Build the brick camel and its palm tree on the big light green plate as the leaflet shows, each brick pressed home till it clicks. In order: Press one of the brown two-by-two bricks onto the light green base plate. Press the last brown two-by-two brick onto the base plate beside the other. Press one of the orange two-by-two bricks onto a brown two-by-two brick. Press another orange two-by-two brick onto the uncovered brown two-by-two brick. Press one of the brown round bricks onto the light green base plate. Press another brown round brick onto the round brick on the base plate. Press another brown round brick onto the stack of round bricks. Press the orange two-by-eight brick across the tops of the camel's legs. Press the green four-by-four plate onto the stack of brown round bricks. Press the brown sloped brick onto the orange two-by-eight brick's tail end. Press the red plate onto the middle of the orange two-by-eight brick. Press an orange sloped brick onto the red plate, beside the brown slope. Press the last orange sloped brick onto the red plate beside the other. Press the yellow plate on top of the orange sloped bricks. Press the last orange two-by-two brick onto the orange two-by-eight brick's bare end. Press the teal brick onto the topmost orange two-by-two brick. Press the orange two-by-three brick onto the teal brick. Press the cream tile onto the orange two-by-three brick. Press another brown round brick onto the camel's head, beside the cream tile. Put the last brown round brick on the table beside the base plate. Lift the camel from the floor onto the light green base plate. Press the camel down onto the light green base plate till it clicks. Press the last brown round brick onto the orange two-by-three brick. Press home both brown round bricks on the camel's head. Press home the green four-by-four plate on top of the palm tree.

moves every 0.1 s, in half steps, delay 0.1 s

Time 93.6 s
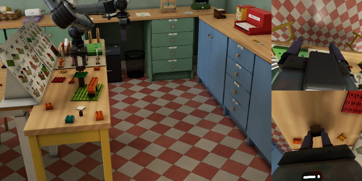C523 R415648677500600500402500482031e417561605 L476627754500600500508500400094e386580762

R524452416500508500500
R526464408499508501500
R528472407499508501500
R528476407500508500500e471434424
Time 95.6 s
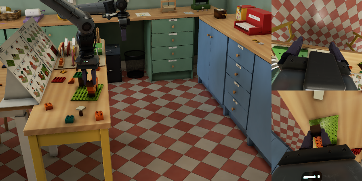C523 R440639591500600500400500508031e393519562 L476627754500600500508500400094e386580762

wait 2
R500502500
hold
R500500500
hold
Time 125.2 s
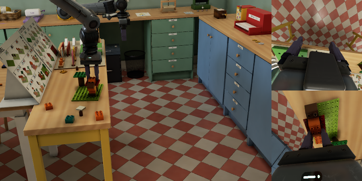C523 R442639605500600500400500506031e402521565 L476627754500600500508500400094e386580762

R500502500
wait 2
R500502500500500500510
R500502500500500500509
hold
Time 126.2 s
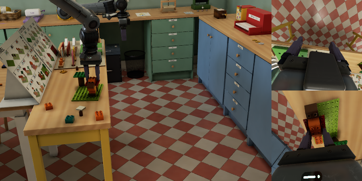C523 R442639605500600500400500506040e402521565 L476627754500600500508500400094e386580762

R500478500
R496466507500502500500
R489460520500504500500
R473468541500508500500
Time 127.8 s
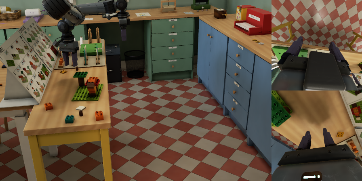C523 R403639664500600500409500542043e416551592 L476627754500600500508500400094e386580762

R442526587500516500500
R445528584500516500500
R448530578500514500500
R459528561500510500500
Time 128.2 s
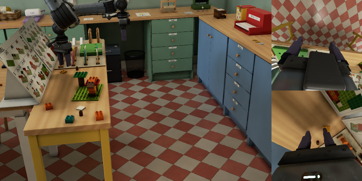C523 R391646682500600500415500553043e415566612 L476627754500600500508500400094e386580762

R475524537500506500500e492520540
R490516516500504500500
R499508504
hold
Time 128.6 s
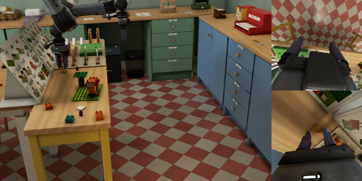C523 R387649688500600500417500556043e413568618 L476627754500600500508500400094e386580762

hold
hold
R500506500
R500514500500502500500
R499524499
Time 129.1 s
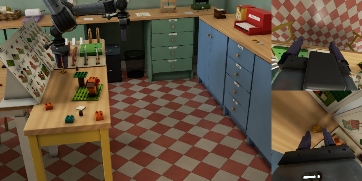C523 R387650688500600500417500556043e413569617 L476627754500600500508500400094e386580762

R499532499500502500500
R500528500
R500516500
R500508500
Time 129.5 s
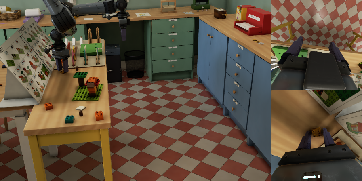C523 R387656688500600500418500557043e413569617 L476627754500600500508500400094e386580762

hold
hold
R500498500501500501479
hold
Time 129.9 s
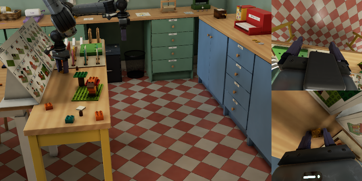C523 R387657688500600500418500557043e413568617 L476627754500600500508500400094e386580762

hold
hold
hold
hold
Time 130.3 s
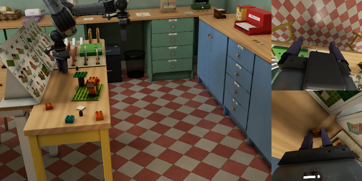C523 R387657688500600500418499557031e413568616 L476627754500600500508500400094e386580762

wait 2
R503486497
R507470490500498500500
R521458465499494499500
R538450442499490499500e522464449
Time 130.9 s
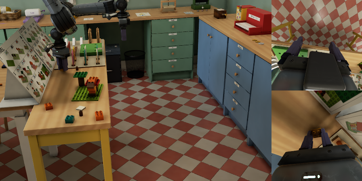C523 R388652686500600501417499556031e413568615 L476627754500600500508500400094e386580762

R548454423499486501500
R553460415499484501500
R555464411500484500500
R555468411500484500500
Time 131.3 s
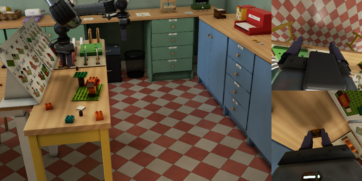C523 R399642668500600500411500546031e417557600 L476627754500600500508500400094e386580762

R555470411500484500500
R556472412500484500500e478420419
R558474411500484500500e473420428
R556474409500484500500
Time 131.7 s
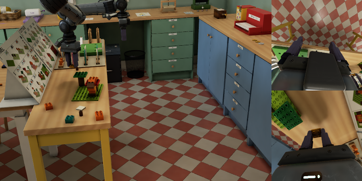C523 R413635646500600500406500533031e412535576 L476627754500600500508500400094e386580762

R556476409500484500500
R556478409500484500500
R558480408500484500500
R558482408500484500500
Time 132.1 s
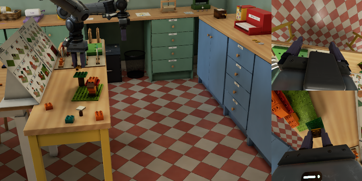C523 R424630628500600500403500523031e405524567 L476627754500600500508500400094e386580762

R558484408500484500500
R556490409500484500500
R551502421499486499500
R542514435499488499500
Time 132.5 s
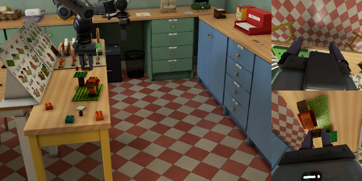C523 R437627607500600500401500511031e398515562 L476627754500600500508500400094e386580762

R524526462500492500500
R508528486
R501518499
hold
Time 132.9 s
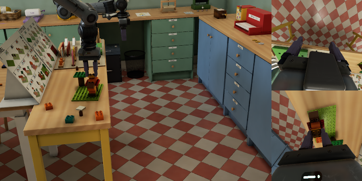C523 R442632600500600500400500506031e398516562 L476627754500600500508500400094e386580762

R499500499
hold
hold
hold
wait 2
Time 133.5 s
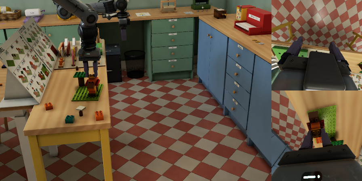C523 R442633600500600500400500506031e398516562 L476627754500600500508500400094e386580762

R500502500
R500504500
R500506500
R500508500
R500512500
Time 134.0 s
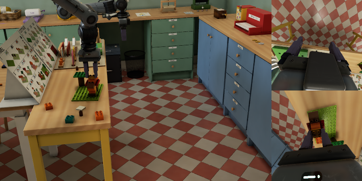C523 R442634600500600500400500506031e398517563 L476627754500600500508500400094e386580762

R500518500
R500518500
R500516500
R500510500
R500504500
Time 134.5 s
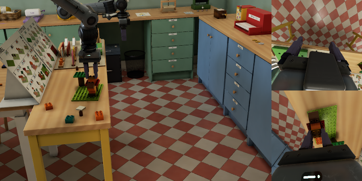C523 R442634600499600500400499506031e399517563 L476627754500600500508500400094e386580762

hold
hold
R500502500500500500510
R500502500500500500508
hold
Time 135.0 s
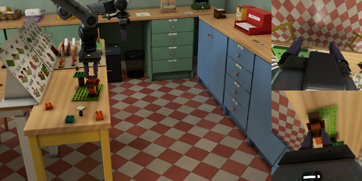C523 R442634600499600500400499506031e399517563 L476627754500600500508500400094e386580762

hold
R501500501
R501488501
R500474500
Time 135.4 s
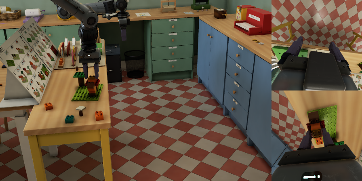C523 R442634600499600500400499506039e399517563 L476627754500600500508500400094e386580762

R499464499
R493462496500498500500
R480476486500492500500
R462494473500488500503
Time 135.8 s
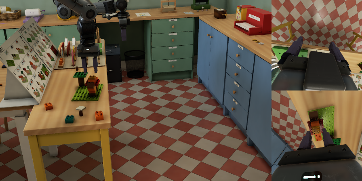C523 R441627599500600500400500504039e396513561 L476627754500600500508500400094e386580762

R440512464500484500500
R428524454500480500500
R421530449500476500500
R422532448500476500500
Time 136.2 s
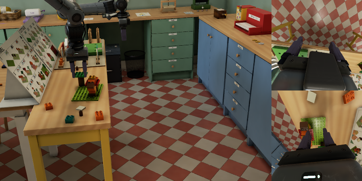C523 R425631589500600500401500488042e385507558 L476627754500600500508500400094e386580762

R422534448500476500500
R423536449501478499500
R422538451501478499500
R425540451500478500500
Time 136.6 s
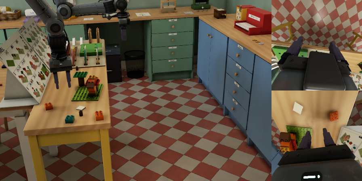C523 R409638579500600500404500472042e380503557 L476627754500600500508500400094e386580762

R433540456500480500500
R445538465500484500500
R465532476499490499500
R483524489499494499500
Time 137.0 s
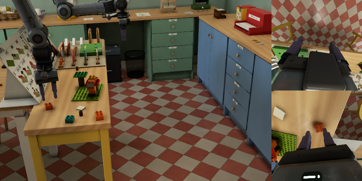C523 R395647570499600500409500459042e378504557 L476627754500600500508500400094e386580762

R493514496500498500500
hold
hold
hold
R501506501
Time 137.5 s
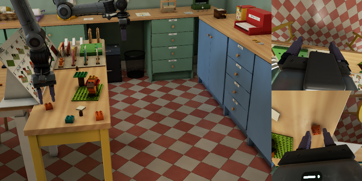C523 R394649569500600500409500458042e379506557 L476627754500600500508500400094e386580762

R501512501
R500522500500502500500
R500528500
R500524500
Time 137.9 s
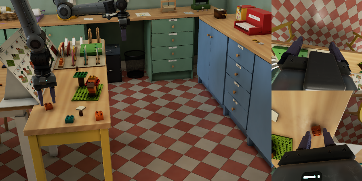C523 R394652569500600500409500458042e381509557 L476627754500600500508500400094e386580762

R500516500
hold
hold
R500500500500500500479
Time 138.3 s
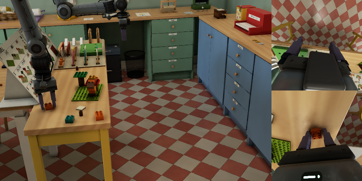C523 R394656569500600500409500458042e382512558 L476627754500600500508500400094e386580762

hold
hold
hold
hold
hold
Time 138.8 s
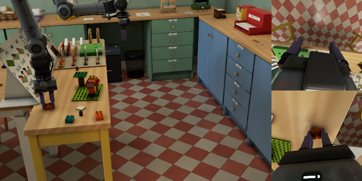C523 R394656569500600500409500458031e382512558 L476627754500600500508500400094e386580762

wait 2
R503488503
R510474507500502500500
R524462521500508500500
R538454538500512500500
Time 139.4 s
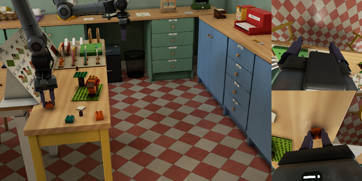C523 R395653570500600500409500459031e381510558 L476627754500600500508500400094e386580762

R551452551500514500500
R558450558500516500500
R563452562500518500500
R564454560500518503500
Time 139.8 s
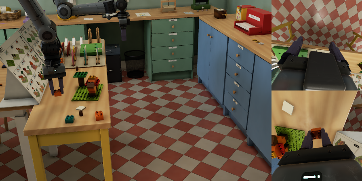C523 R406642581500600500405500469031e380505557 L476627754500600500508500400094e386580762

R565456562501518501500
R564456563500518500500
R564460563499518501500
R567464566500518500500
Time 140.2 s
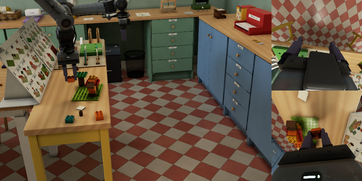C523 R420632594500600500401500483031e384507558 L476627754500600500508500400094e386580762

R570468566500518500500
R565478565500520500500
R558498558500518500500
R548518548500514500500e558536529
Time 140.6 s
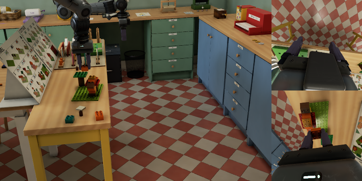C523 R435625609500600500400500498031e395515561 L476627754500600500508500400094e386580762

R530544530500508500500
R516560513
R503554506500502500500
R499536501
